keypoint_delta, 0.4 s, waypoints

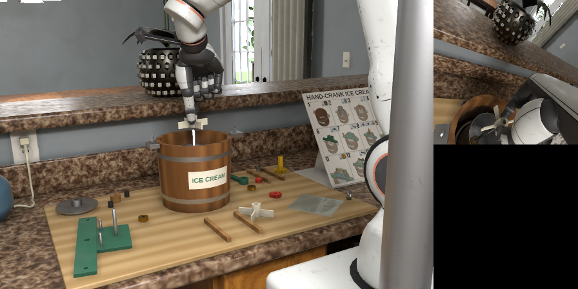R -67 185 1087, -1 100 1, 11 -1 99, 4, tips 22 49 177, 22 86 178, 9 64 89, -15 61 80, -31 60 73. Base. Camera 430, -1 24 97, 100 3 0

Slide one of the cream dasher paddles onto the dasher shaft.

R499507501502500503501500495t501512497i502488496m500500500r500500500l501499500 B500500500
